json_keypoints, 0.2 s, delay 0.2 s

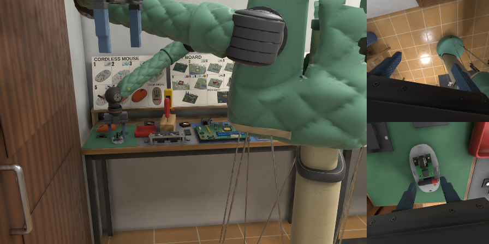R 793 -245 17, 0 0 -100, -84 -54 0, 52. L 299 528 534, 0 0 -100, 0 -100 0, 110. Base. Camera -25 1104 581, 31 -90 -30, -95 -32 -1
{"right": {"points": [793.4, -244.6, 136.9, 823.6, -225.1, 16.8, 762.7, -264.4, 17.0]}, "left": {"points": [299.0, 528.3, 654.5, 298.6, 463.3, 534.5, 298.7, 593.3, 534.5]}, "base": [0.0, 0.0, 0.000]}

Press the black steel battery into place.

{"right": {"points": [793.4, -244.8, 143.8, 823.3, -224.8, 23.8, 762.8, -264.6, 23.9]}, "left": {"points": [298.6, 528.3, 654.5, 298.4, 463.2, 534.6, 298.5, 593.2, 534.5]}}
